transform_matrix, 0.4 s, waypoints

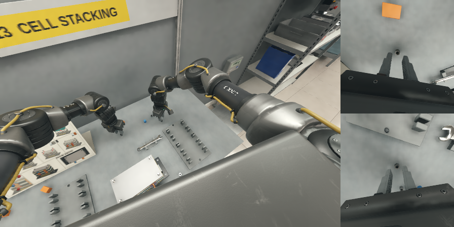R 584 -137 899, 0 0 -100, -68 73 0, 26. L 574 148 898, 0 0 -100, -49 -87 0, 26. Base. Camera 118 -26 1602, 55 -21 -81, -35 -94 0
right matrix: -0.734 -0.679 -0.002 0.584 -0.679 0.734 -0.003 -0.137 0.004 0.000 -1.000 0.899; gripper: 0.026
left matrix: 0.870 -0.493 0.001 0.574 -0.493 -0.870 -0.002 0.148 0.001 0.001 -1.000 0.898; gripper: 0.026
base: 0.000 0.000 0.000

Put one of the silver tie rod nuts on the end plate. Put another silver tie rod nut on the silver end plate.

right matrix: -0.741 -0.672 -0.003 0.586 -0.672 0.741 -0.003 -0.137 0.004 0.000 -1.000 0.865
left matrix: 0.801 -0.598 0.000 0.575 -0.598 -0.801 -0.002 0.147 0.001 0.002 -1.000 0.866
